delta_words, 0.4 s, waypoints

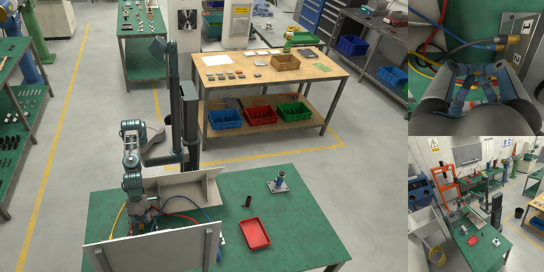R -254 1132 696, 1 100 -6, -54 -4 -84, 13, tips 0 -15 156, 17 0 157, 0 17 157, -15 0 157. Base. Camera 1271, 2 66 75, 100 -4 0

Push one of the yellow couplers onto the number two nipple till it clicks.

R right 12 down 18 near 9 tipnear 1 close 13t500512494i479500488m500479488r519500488 B500500500
